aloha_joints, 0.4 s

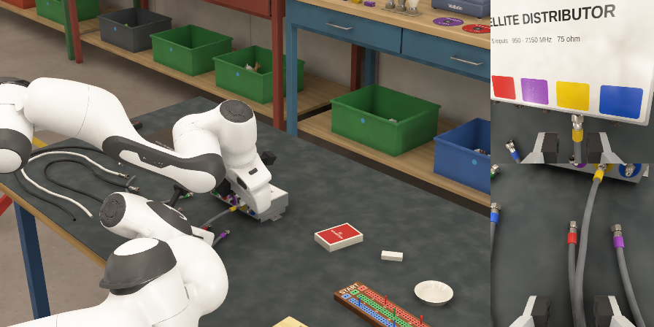R joints 162 -82 -106 97 -138 46 -103, 657 126 35, 69 40 -60, 50 -87 0, 34. L joints 35 55 -27 64 -1 62 30, 816 169 66, 16 36 -92, 20 -92 -33, 21. Camera 48 -1336 968, 42 80 -44, 88 -48 -3
[0.616, 0.962, -0.471, 1.123, -0.026, 1.074, 0.521, 0.27, 2.831, -1.434, -1.845, 1.694, -2.405, 0.807, -1.803, 0.43]

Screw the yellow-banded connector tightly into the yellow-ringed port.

[0.636, 0.648, -0.494, 1.587, -0.015, 0.601, 0.493, 0.57, 2.812, -1.415, -1.836, 1.728, -2.395, 0.818, -1.796, 0.43]
